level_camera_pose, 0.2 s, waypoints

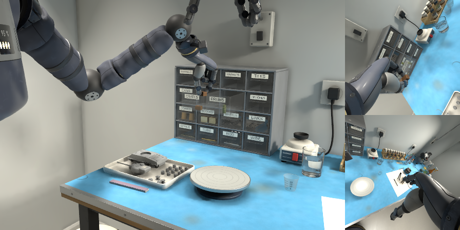R 88 -50 628, 0 100 0, 98 0 20, 96, tips 15 -12 123, 21 106 124, 4 106 125, -13 107 122, -28 104 102. L 96 139 997, -9 96 25, -87 5 -50, 2, tips 15 -35 124, 16 -61 125, 7 -44 67, -10 -42 59, -22 -41 53. Camera 376, 0 21 98, 100 -1 0
R522488407500600500598500520096t500500500i500500500m500500500r500500500l500500500 L524535499491596525413505450002t500500500i500500500m500500500r500500500l500500500

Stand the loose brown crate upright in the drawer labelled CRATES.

L525531512490596526416505447000t500495499i501507498m500500499r499500499
